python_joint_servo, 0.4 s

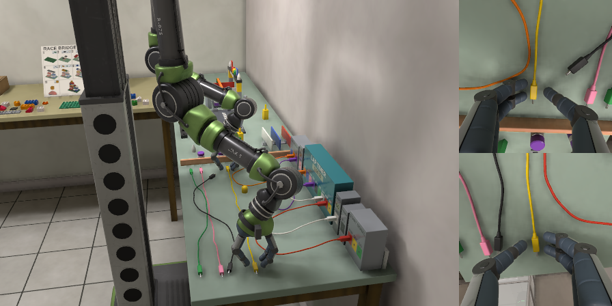R joints 42 -4 74 -25 -101 -38, 249 -433 804, 1 0 -100, 100 -4 1, 25, tips 0 -22 146, 12 21 147, -12 20 146. L joints -27 -10 79 16 -106 24, 257 96 801, 0 0 -100, -100 4 0, 25, tips 0 21 146, 12 -21 147, -12 -20 147. Torso joints 816. Base. Camera 70 -1223 1508, 13 89 -44, 99 -16 -2
right.servo_j([0.735, -0.071, 1.293, -0.429, -1.769, -0.665])
right.gripper.move(0.025)
right.move_thumb(0.000, -0.022, 0.146)
right.move_index(0.012, 0.021, 0.147)
right.move_middle(-0.012, 0.020, 0.146)
left.servo_j([-0.478, -0.176, 1.381, 0.284, -1.844, 0.423])
left.gripper.move(0.025)
left.move_thumb(0.000, 0.021, 0.146)
left.move_index(0.012, -0.021, 0.147)
left.move_middle(-0.012, -0.020, 0.147)
torso.move(0.816)
base.move(0.000, 0.000, 0.000)

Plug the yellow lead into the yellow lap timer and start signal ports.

right.servo_j([0.736, -0.057, 1.245, -0.426, -1.738, -0.651])
right.move_thumb(0.000, -0.021, 0.145)
left.servo_j([-0.480, -0.166, 1.353, 0.284, -1.829, 0.421])
left.move_index(0.012, -0.020, 0.146)
